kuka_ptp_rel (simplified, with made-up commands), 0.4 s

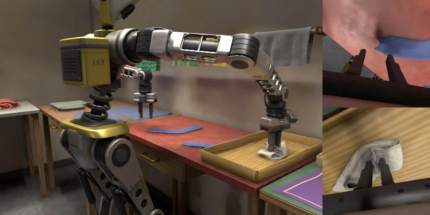R joints 75 74 -106 75 -86 59 -71, 393 -524 794, 0 0 -100, -94 34 0, 17. L joints 73 38 -99 119 -111 80 -73, 333 108 842, 0 0 -100, 38 -92 0, 45. Torso joints 425. Base. Camera -580 -852 1130, 72 67 -18, 68 -73 -2

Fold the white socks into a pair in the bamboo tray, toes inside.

R: PTP_REL {A1 -0.30, A2 -2.26, A3 0.59, A4 -3.78, A5 1.32, A6 0.59, A7 -1.79}
R: GRIP(24.3)
